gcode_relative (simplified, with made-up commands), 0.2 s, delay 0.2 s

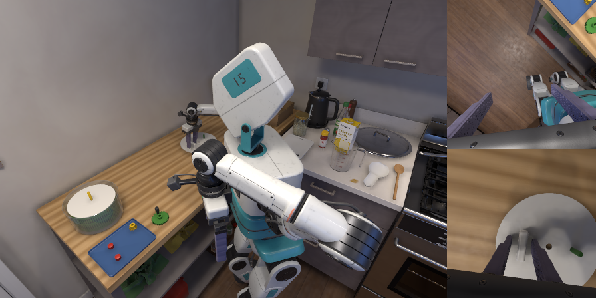R 224 -658 29, 9 -11 -99, -79 -61 0, 42. L 265 262 341, 0 0 -100, 0 -100 0, 128. Base. Camera 335 687 919, -19 -80 -57, -97 24 -2

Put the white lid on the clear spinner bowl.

T1 G91 G1 X0.0 Y-0.1 Z-0.3 A0.0 B0.0 C0.0 S0.0
